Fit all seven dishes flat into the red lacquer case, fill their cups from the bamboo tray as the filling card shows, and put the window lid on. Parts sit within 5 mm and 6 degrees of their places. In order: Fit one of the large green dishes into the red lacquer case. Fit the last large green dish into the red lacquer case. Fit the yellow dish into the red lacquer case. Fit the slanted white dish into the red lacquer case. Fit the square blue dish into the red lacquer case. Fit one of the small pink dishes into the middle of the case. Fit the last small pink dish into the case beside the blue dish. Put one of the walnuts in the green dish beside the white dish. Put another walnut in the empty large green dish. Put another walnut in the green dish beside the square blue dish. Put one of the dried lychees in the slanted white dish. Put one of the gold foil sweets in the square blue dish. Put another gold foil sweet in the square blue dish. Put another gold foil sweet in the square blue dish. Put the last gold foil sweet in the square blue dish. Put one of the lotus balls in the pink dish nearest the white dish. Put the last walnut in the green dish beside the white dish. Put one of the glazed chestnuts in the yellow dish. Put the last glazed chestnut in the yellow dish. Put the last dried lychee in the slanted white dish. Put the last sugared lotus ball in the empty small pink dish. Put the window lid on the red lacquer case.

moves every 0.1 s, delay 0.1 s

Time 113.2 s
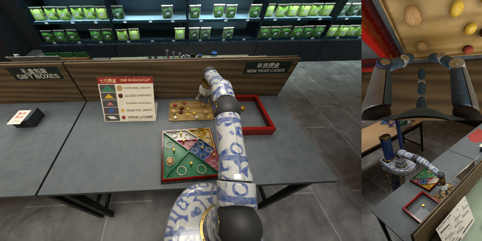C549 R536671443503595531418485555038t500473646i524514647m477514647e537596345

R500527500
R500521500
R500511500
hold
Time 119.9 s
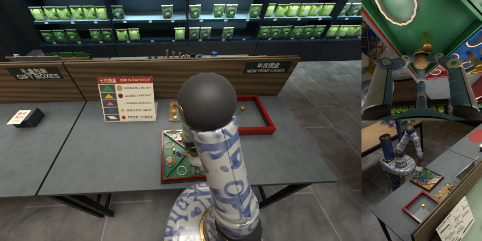C549 R522677326525597495566487574031t500475646i520511646m479511647e507542296

Rm499501500
Rt500501500i503501501
R500497500
R500489500i504502501
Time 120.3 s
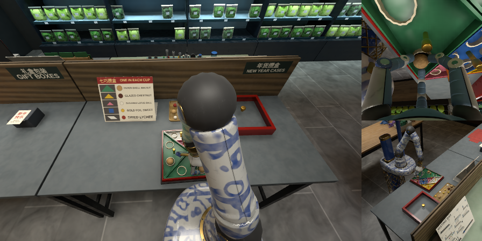C549 R522677326525597495566487574033t500474645i521511646m479512646e507542296

R501477504m499501500
R502467512500499500500t500499501m498502500
R505468526500498501500t500498501m498502500
R508482545500497502500t500498501i500501500m498501500
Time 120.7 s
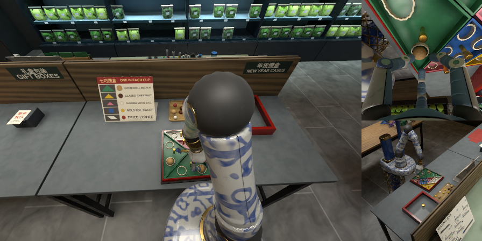C549 R522667329524597495565487575036t500474646i524513646m478513646e514537289

R510494559501496503500
R511501565501495503500t500499500
R512501564502495503500t500499500
R512501564502495503500
